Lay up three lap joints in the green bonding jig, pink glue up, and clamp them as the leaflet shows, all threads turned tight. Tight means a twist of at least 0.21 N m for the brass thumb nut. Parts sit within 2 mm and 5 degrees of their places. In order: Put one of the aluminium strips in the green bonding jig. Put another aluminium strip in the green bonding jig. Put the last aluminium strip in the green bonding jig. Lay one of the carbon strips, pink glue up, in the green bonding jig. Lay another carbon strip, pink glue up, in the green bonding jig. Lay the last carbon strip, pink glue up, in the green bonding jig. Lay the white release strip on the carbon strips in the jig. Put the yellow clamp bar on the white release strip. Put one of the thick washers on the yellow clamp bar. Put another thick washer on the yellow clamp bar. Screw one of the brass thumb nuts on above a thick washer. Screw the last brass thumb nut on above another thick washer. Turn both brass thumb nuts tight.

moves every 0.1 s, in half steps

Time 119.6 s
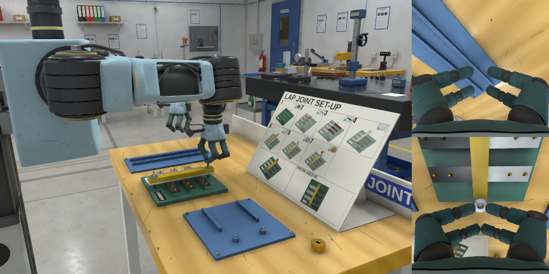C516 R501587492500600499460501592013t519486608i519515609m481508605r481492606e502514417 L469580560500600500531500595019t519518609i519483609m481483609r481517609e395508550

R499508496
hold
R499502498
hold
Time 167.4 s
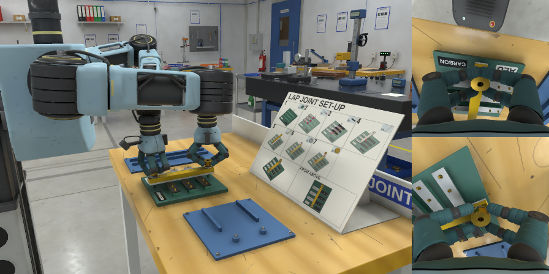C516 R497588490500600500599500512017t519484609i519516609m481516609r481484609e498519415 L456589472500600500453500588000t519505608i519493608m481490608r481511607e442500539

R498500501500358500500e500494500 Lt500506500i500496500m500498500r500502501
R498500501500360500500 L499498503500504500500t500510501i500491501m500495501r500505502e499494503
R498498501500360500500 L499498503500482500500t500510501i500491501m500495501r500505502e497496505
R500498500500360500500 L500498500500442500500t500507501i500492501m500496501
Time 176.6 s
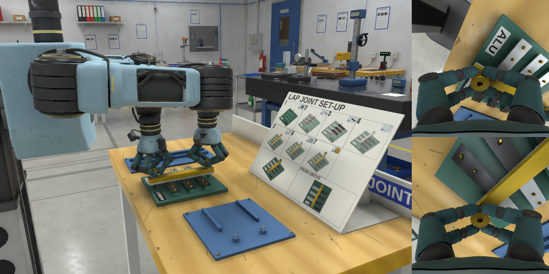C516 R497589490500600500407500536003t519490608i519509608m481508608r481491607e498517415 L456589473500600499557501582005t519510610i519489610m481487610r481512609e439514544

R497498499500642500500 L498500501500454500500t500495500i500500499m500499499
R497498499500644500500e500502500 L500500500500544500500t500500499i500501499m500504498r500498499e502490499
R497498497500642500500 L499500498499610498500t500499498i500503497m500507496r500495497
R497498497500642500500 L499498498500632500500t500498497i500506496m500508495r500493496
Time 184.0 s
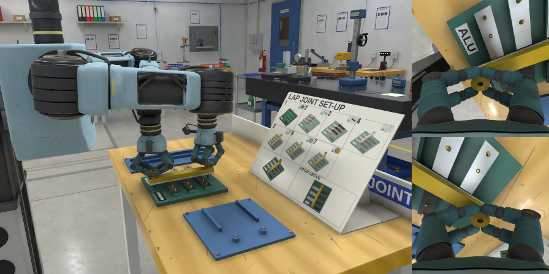C516 R497589490500600500552500585000t519492608i519508608m481508608r481491608e498519415 L456589473500600500600500500000t519506608i519493608m481489608r481511608e440510543

R497498499500638500500 L498498501498638501500
R497498499499638498500e501498502 L498498501497638499500e502480499
R497498499500638500500 L496498501497638499500
R497498499500640500500 L496498501499638498500
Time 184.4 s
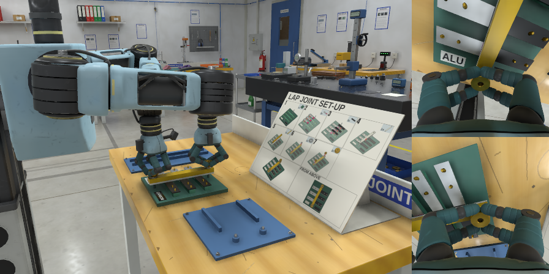C516 R497589490500600500599500517000t519492608i519508608m481508608r481492608e498519415 L457589473500600500566500425000t519506608i519493608m481490608r481511608e441507542

R497498499500640500500e500502500 L496498501500638500500
R497498499499638498500 L496498501500638500500
R497498499499630498500 L496498501498636501500
R497498499499592498500 L496498501498636501500
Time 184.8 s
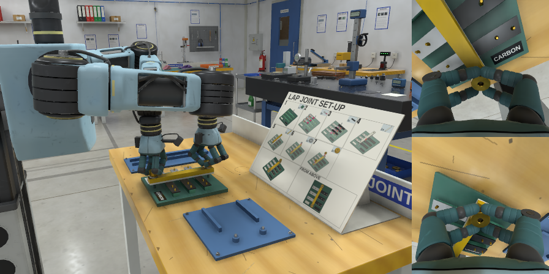C516 R497590490500600500571500430000t519492608i519508608m481508608r481492608e498520415 L457589472500600500478500403000t519506608i519493608m481490608r481511608e441505541

L496498501500630500500e500484500
L494498502500592500500
Rt500504497
hold
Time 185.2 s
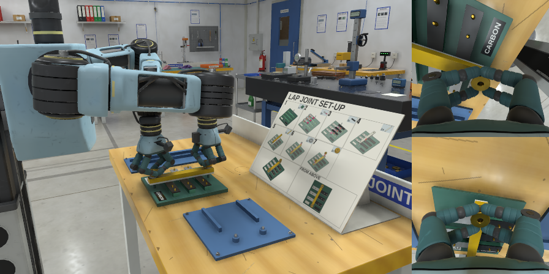C516 R497590490500600500556500417000t519491608i519508608m481508608r481492608e498521415 L457589472500600500426500433000t519506608i519493608m481490608r481510608e442503540

hold
hold
Rt500502499i500498499m500498499r500502499 Lt500498498i500504497m500504497r500495497
R497498499500498500500t500500501i500499500m500501500r500501500 L497498503499496498500t500503500i500499499m500500499r500499499
R497498499500494500500t500498500i500502500m500502500r500498500 L497498503499492498500t500508500i500493500m500495500r500504500
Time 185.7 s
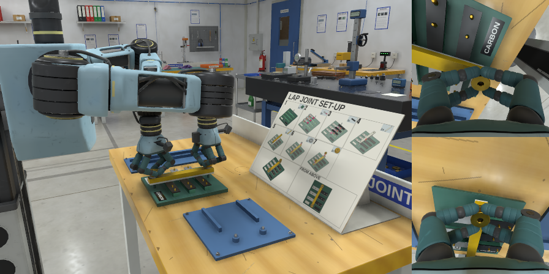C516 R497589490500600499557500418002t519491609i519509609m481510609r481491609e498521415 L457589472500600500426500433000t519508608i519492608m481489608r481511609e442503540

R497498499500482500500t500496500i500504500m500504500r500496500 L497498503500480500500t500509501i500491501m500494501r500505501
R497498499500444500500t500494499i500507499m500506499r500493499e500494500 L496498501500444500500t500508501i500491501m500494501r500505501
R497498499502404499500t500494500i500507500m500506500r500493500 L496500501500404500500t500505501m500497501
R497498499502378499500i500507500 L497500499500376500500i500498500r500501500
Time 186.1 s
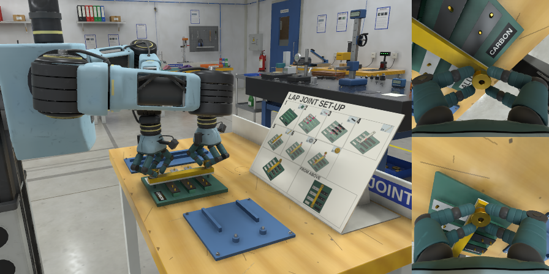C516 R497589490500600500584500445015t519484609i519515608m481515608r481484608e498520415 L456589473500600500457500410018t519517609i519483609m481484609r481516609e441504541

R499498498500368500500i500503501m500501501r500498501e501496502 L497500499500368500500t500499500e497512505
R500500500500366500500i500500501 L499498498500366500500i500501500
R500498500500366500500t500501500 L499498498502366499500
R497498499501366502500r500501500e499498504 L499498498502364499500
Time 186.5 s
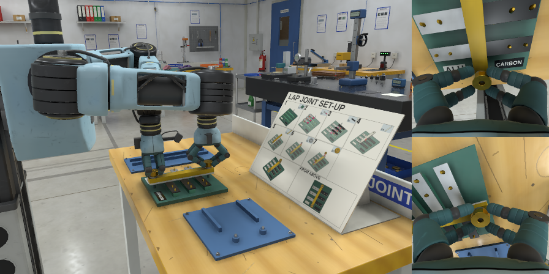C516 R497589490500600500599500514017t519483609i519517609m481516609r481483609e498520415 L456589473500600500527500404016t519516609i519484609m481484609r481516609e441506542

R497498499501366502500 L497500499500366500500
R499500498500366500500 L497500499500366500500
R497500499500366500500e499496503 L497500499500366500500e495512506
R497498499500364500500 L499500498500366500500
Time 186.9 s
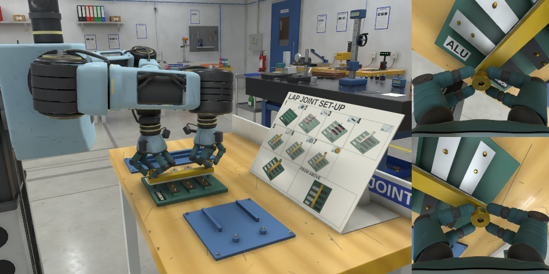C516 R497589490500600500548500587016t519484609i519516609m481516609r481484609e498519415 L456589473500600499593500464016t519516609i519484609m481484609r481516609e440509543

R497498499500364500500 L499500498500364500500
R499498498500364500500 L497500499501364502500
R499498498500366500500e499494504 L497500499501366502500t500495500i500505500m500505500r500495500
R499498498500366500500 L499498498503366501500e499514503
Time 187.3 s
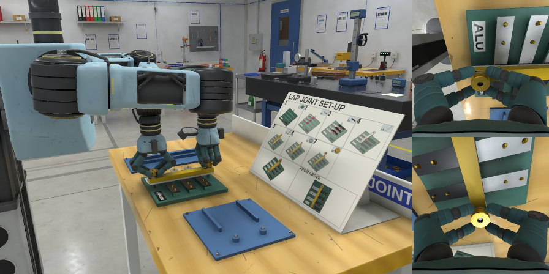C516 R497589490500600500468500595016t519484609i519516609m481516609r481484609e498519415 L456589473500600499589501545011t519513609i519486609m481486609r481514609e439512544

R499498498500366500500 L499500498502366499500t500495500i500505500m500505500r500495500
R497498499500366500500 L499498498502366499500t500495500i500505500m500500499r500501500
R497500499500366500500 L498500501500380500500t500495500i500505500m500499499r500503500
R498500501500366500500e499498503 L498500501500456500500t500500499i500505500e497504503
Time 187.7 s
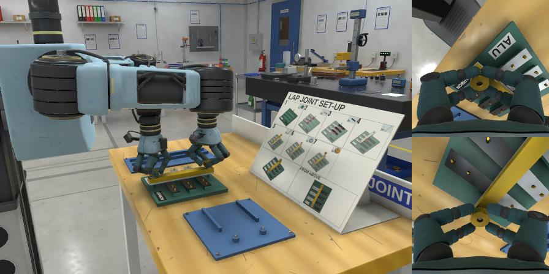C516 R497589490500600500409500541016t519484609i519516609m481516609r481484609e498518415 L456589473500600500533500594000t519508609i519492609m481485610r481514609e439515544

R499498498500364500500 L498500501500542500500t500500499i500501499m500501499r500499499
R499498498500364500500 L499498498500606500500t500498498i500503497m500507497r500494497
R499498498500366500500t500505500i500495500m500495500r500505500 L499500498500628500500t500494497i500507494m500511494r500490494
R497498499500366500500e499496504 L499498498500632500500t500493495i500510492m500512492r500488492e508478498
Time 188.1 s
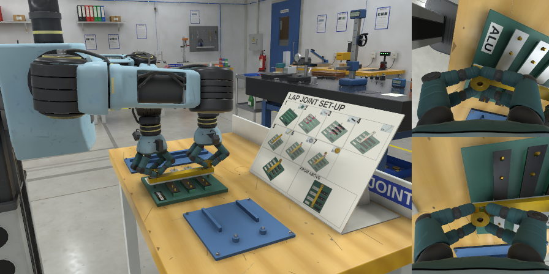C516 R497589490500600500408500460011t519487609i519514609m481514609r481486609e498518415 L456589473500600500580500560000t519506607i519493608m481490608r481510607e439514544

R497498499500366500500t500505500i500495500m500495500r500505500 L498498501500634500500t500495496m500509493
R497498499502364499500t500505500i500495500m500495500r500501500 L498498501498634501500t500494497i500510493m500509494
R497500499502380499500t500499500i500495500m500495500r500499500 L498496501498634501500r500491494
R497500499500460500500i500500499m500495500e500500500 L498496501500632500500t500495497e504480499
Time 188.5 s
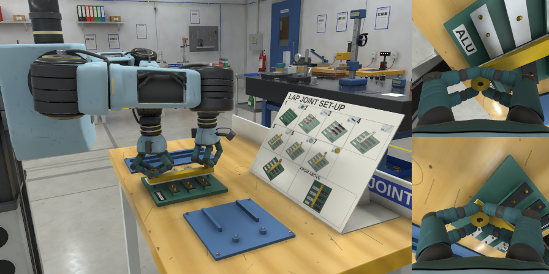C516 R497589490500600500462500408003t519490609i519509610m481508609r481487610e498518415 L456589473499600500599501483000t519505608i519494608m481491608r481510608e440510543

R498498501500552500500t500501499i500498498m500498498r500503498 L498496501499632498500
R498498501500618500500t500506497i500494495m500496496r500508495e499496504 L498498501499632498500m500508493
R498500501500640500500t500509495i500490493m500492492r500511493 L498498501498634501500
R498498501500644500500t500506497i500494496m500493495r500507496 L496498501498634501500e501484496
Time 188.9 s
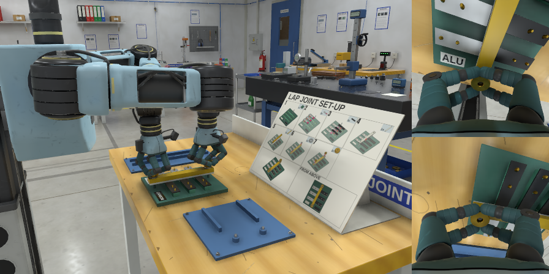C516 R497589490500600500420500441000t519492608i519507608m481508608r481491608e498517415 L456589473500600500564500423000t519505608i519494608m481491608r481510608e441508542

R497498499500646500500i500494496m500493495r500506496 L496496501500634500500
R497498499500646500500t500505497i500493495m500492494r500507495e499498504 L496496501499634498500t500494496m500509493r500490493
R497498499498638501500t500506496i500492494m500491493r500508494 L496496501497626499500
R497498499498598501500r500508493 L496496501498588501500
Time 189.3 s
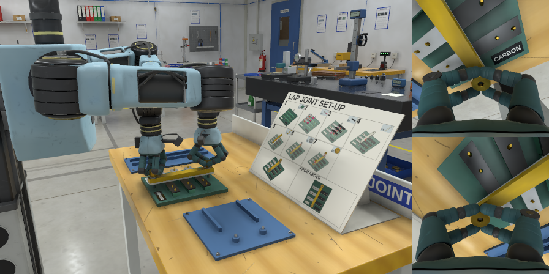C516 R497589490500600500405500531000t519492608i519507608m481508608r481491608e498517415 L457590472500600500480500402000t519505608i519494608m481492608r481510608e441505541

R497498499500552500500i500492493 L496496501500544500500
L496496501500514500500
hold
hold
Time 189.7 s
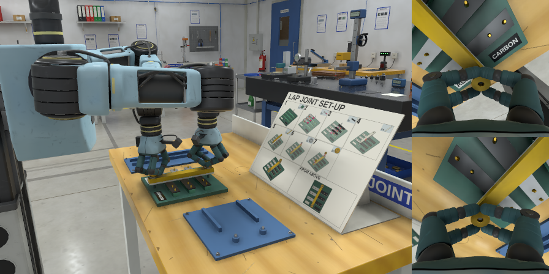C516 R497589490500600500410500543000t519492608i519507608m481508608r481491608e498518415 L457590472500600500469500405000t519505607i519494608m481493608r481510608e441505541

L496496501500546500500
L496496501500590500500
L494496502500622500500e501484496
L494496502498624501500
